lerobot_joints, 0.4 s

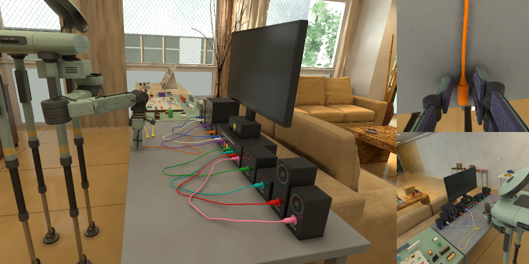R joints 106 89 -86 141 95 -95 -136, 462 -175 20, -6 1 -100, -15 -99 0, 26. Torso joints 589. Base. Camera 484 -1380 487, 23 92 -32, 97 -23 4
{"j1.pos": 105.5, "j2.pos": 89.5, "j3.pos": -86.3, "j4.pos": 140.9, "j5.pos": 94.8, "j6.pos": -95.2, "j7.pos": -135.6, "grip.pos": 22, "t1.pos": 588.8, "forward.pos": 0.0, "left.pos": 0.0, "turn_left.pos": 0.0}

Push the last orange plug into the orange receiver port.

{"j1.pos": 105.5, "j2.pos": 89.3, "j3.pos": -86.7, "j4.pos": 140.7, "j5.pos": 94.7, "j6.pos": -95.2, "j7.pos": -135.8, "grip.pos": 0, "t1.pos": 588.5, "forward.pos": 0.1, "left.pos": 0.0, "turn_left.pos": 0.0}
